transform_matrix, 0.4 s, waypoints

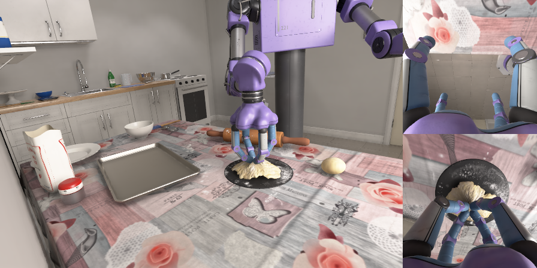R 614 -318 43, 0 0 -100, 97 23 0, 8, tips 0 -15 173, 14 -1 173, 0 12 173, -13 -1 173. L 736 258 132, 0 0 -100, 0 -100 0, 195, tips 0 110 179, 110 0 179, 0 -110 179, -110 0 179. Camera 1274 -443 349, -95 -4 -30, -1 99 -11
right matrix: -0.230 0.973 0.004 0.614 0.973 0.230 -0.003 -0.318 -0.004 0.003 -1.000 0.043; gripper: 0.008; thumb: 0.000 -0.015 0.173; index: 0.014 -0.001 0.173; middle: 0.000 0.012 0.173; ring: -0.013 -0.001 0.173
left matrix: 1.000 0.000 0.000 0.736 0.000 -1.000 0.000 0.258 0.000 0.000 -1.000 0.132; gripper: 0.195; thumb: 0.000 0.110 0.179; index: 0.110 0.000 0.179; middle: 0.000 -0.110 0.179; ring: -0.110 0.000 0.179

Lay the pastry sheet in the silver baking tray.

right matrix: -0.229 0.973 0.030 0.610 0.973 0.229 0.001 -0.332 -0.006 0.029 -1.000 0.102; gripper: 0.000; thumb: 0.000 -0.014 0.173; index: 0.007 0.000 0.170; middle: 0.000 0.006 0.170; ring: -0.008 0.000 0.170
